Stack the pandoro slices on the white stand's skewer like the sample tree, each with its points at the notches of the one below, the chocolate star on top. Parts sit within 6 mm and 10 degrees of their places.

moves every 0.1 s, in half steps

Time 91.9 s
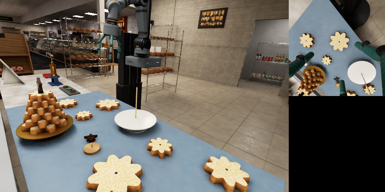C519 R446525499489599499568509573128e491430540

hold
B500500497
B500500489
B500500477
B500500466
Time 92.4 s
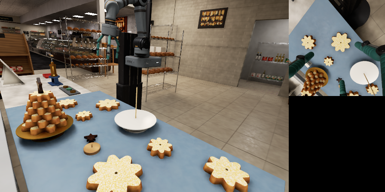C519 R442525500489599499571509570128e489430539

B500500455
B500500446
B500500438
B500500432
B500500427
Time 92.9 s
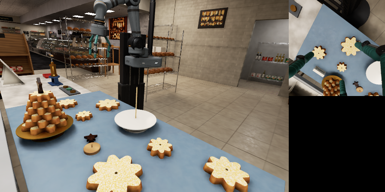C519 R421525514489599502585508552128e477430540

B500500424
B500500422
B500500422
B500500424
B500500428
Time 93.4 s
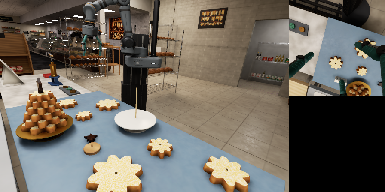C519 R399525536490599505597508525128e461430546

B500500434
B500500440
B500500448
B500500458
B500500468
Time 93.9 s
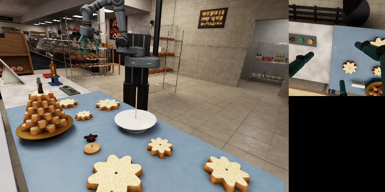C519 R390525554491599507599508506128e451430552

B500500479
B500500491
hold
hold
R494496483500508506500 B500500500
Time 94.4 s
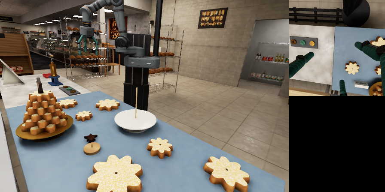C519 R388525557491599507600509501128e449430554

R487492465500516511500
R478486439497526520500
R473480417492534528500
R467476403482540533500
R465474398472540534500
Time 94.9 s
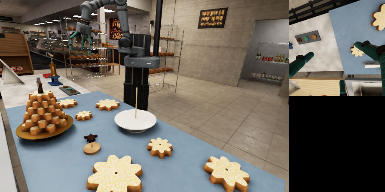C519 R381520537471596504591529470128e456430547

R464476400461538529500
R465476401452534523500
R468478404446530515500
R475480405443526506500
R485484404442524496500
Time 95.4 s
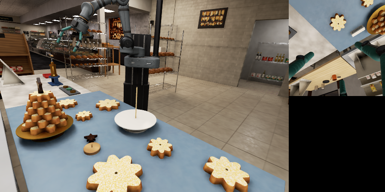C519 R374515510456586474572516433128e459430545

R499490398443520489500
R518498397450514485500
R535506397457510483500
R549514402465508485500
R559520409473504487500
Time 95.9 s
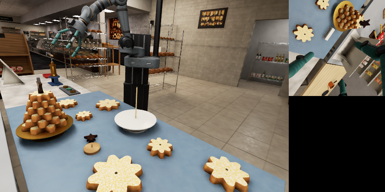C519 R382516483463576447562478425128e456431543

R566524413479502487500
R569526416483502489500
R569526419486502489500
R570526420486502489500
R570528420486500489500
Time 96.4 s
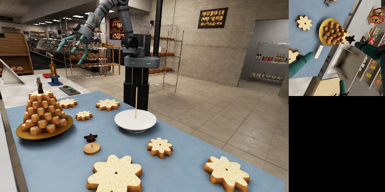C519 R400524460470571437557460428128e458432534

R569528419487500490500
R569526419486500489500
R570526420487502487500
R567526420487502487500
R569528419487500487500
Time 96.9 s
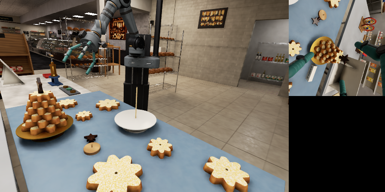C519 R419531438477566429550445433128e463437520

R567528420489500486500
R567526420489500486500
R569526419489500486500
R570526420490500485500
R570526420489500483500
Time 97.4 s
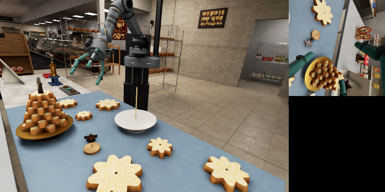C519 R436538419486563423542434438128e467446506

R569526419489500483500
R569526419490498485500
R569526419491498483500
R569526419490498482500
R569528419490498482500
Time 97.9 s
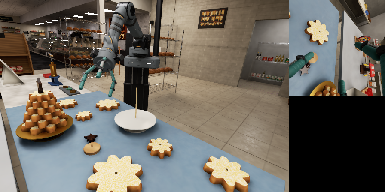C519 R455546396496557418530423444128e472458491

R567526420491498480500
R567526420493498482500
R567526420493498482500
R567526420494498480500
R559522429493498482500
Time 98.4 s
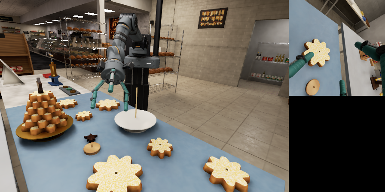C519 R474553375508552415516415449128e477474478

R550520440494498486500
R539514454496498487500
R527508467497498492500
R511504483
R501500493499498499500
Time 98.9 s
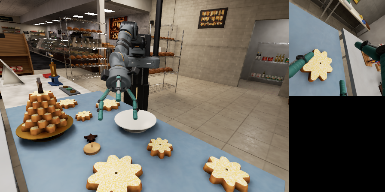C519 R484557364514549414508413452128e479485473

hold
hold
hold
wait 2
R497500500
hold
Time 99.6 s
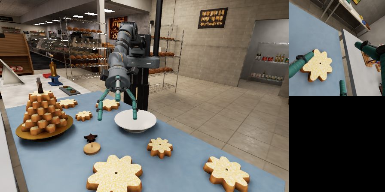C519 R483557363515549414508413452128e479485473

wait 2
R500502500
R500512500e497510500
R500526500e499526499
R500540500e500538500
R501548499e501548499
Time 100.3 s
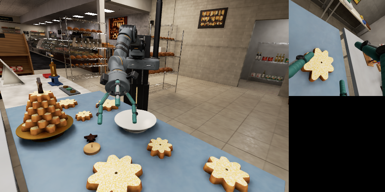C519 R483561363515549414508413452128e478490473

R501550499e501548499
R500538500e500538500
R499538501e499536501
R500540500e500540500
R501538499e500538500
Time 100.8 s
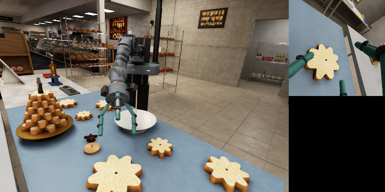C519 R483575363515549414508413452128e478502473

R500538500e499536501
R499542501e500540500
R497534500e501536501
R500534500e500534500
R503534500e500534500
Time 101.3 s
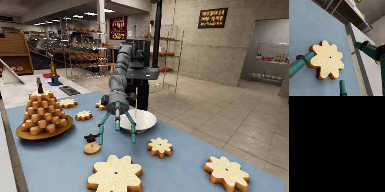C519 R483585363515549414508413452128e478512473

R500538500e500536500
R500534500e500534500
R500528500e501530501
R500518500e500520503
Re497510500
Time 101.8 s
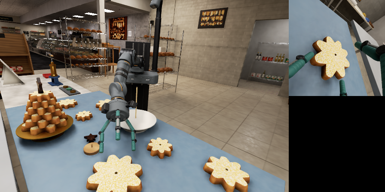C519 R483593363515549414508413452128e478520473

hold
hold
hold
hold
R507510496
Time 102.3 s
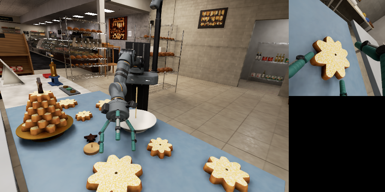C519 R483593363515549414508413452128e478520473

R514520491
R514526489
R507528487
R500526489
R496524490
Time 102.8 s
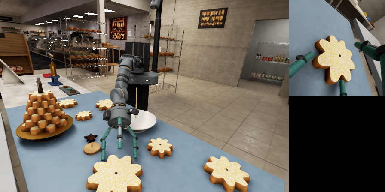C519 R485599360515549414508413452128e479528471

R489514492
R482504496
R476500499
R477500500
R476502499
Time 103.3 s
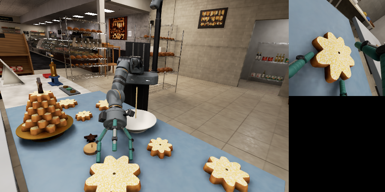C519 R481601359515549414508413452128e475531471

R477502497
R475500497
R477500497
R484500499
hold
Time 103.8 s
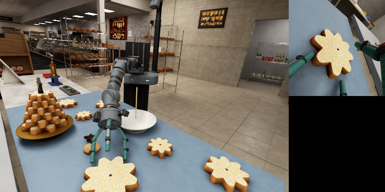C519 R475601359515549414508413452128e471533471

hold
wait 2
R501500499
hold
R503500500
hold
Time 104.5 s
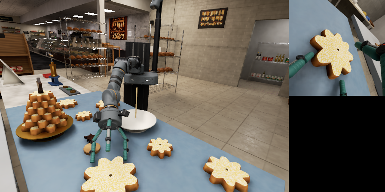C519 R476601359515549414508413452128e471533471

hold
hold
R506502494499498499500
R511504489499496499500
R511506486
R506502483
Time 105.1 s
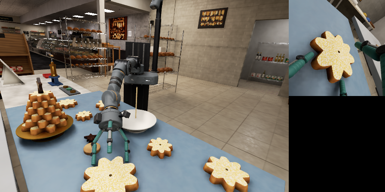C519 R477602357516548414509412453128e471536471

hold
R499498496
hold
R500500500499500501500
hold
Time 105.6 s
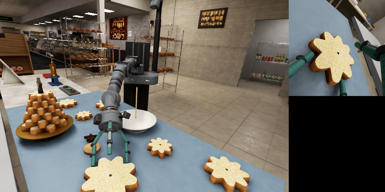C519 R478601356516548414509412453128e471539471

hold
R500500500500500500467
hold
hold
hold
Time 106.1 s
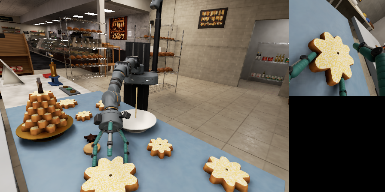C519 R478601356516548414509412453118e471538471

hold
hold
hold
hold
hold
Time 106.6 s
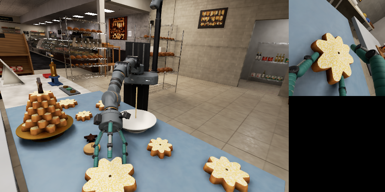C519 R478602356516548414509412453105e471539471

hold
hold
hold
hold
hold
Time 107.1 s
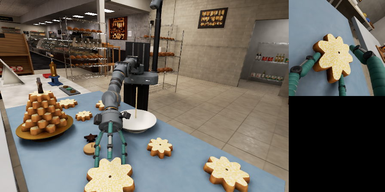C519 R478602355516548414509412453097e471538471

hold
hold
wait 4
R500500500500500500495
hold
hold
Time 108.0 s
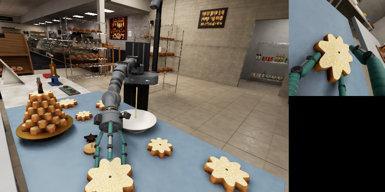C519 R478602355516548414509412453096e471539471

hold
R497496506501498499507
R496492516503494500500
R493488524507490501500
R492486528510490501500
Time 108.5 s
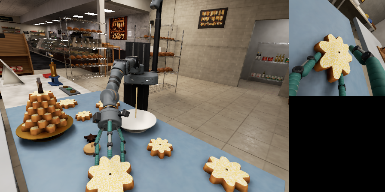C519 R477601357519549415511413452093e469534472

R495486528513490501500
R497486523514492503500
R497486520516494504500
R496486516514494506500
R494490511510496504500
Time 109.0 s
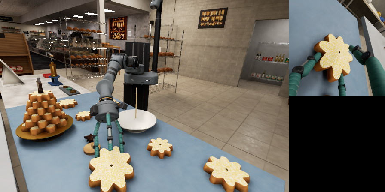C519 R476597364523561424518421442093e466526473

R496496507
hold
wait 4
R497498500
hold
hold
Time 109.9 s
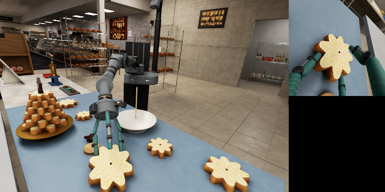C519 R475596365524562426519422441093e466526473

hold
hold
R500492500e503490500
R500476500e503476500
R501460501e500462500
R501450501e501452501
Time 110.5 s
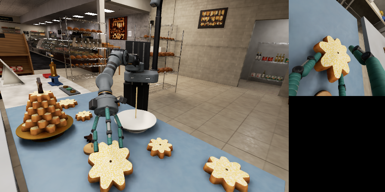C519 R475590365523562425519422441093e466521473

R501448501e501450501
R500456503503500500500e500456500
R501460501e500460500
R500458500e500458500
R500456500e500456500
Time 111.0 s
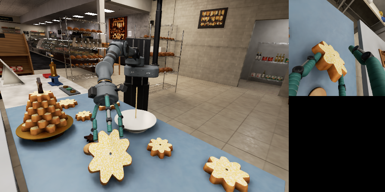C519 R475578365523563426519423440093e466509473

R500456500e499456501
R500464500e499460499
R497478500e497476500
hold
R500498500
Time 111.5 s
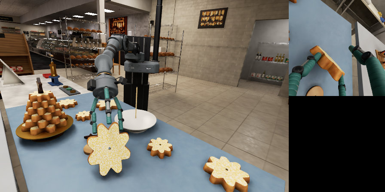C519 R475571365523563426519422440093e466501473

hold
hold
R502496516509500503500
R500496531517500506500
R499494544524500507500
